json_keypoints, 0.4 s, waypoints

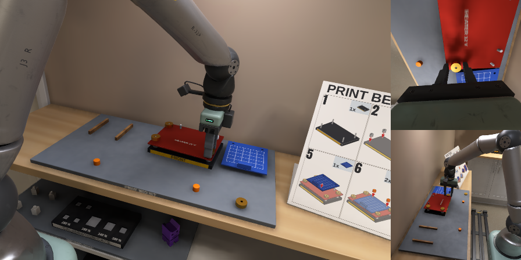R 422 -279 913, 0 0 -100, 100 -4 0, 34. Camera -142 -354 1261, 87 18 -46, 25 -96 9
{"arm": {"points": [422.0, -279.0, 1033.0, 394.6, -278.3, 913.1, 449.0, -280.6, 913.0]}}

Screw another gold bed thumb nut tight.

{"arm": {"points": [421.8, -279.6, 1032.9, 407.2, -286.9, 912.9, 436.3, -272.6, 912.9]}}
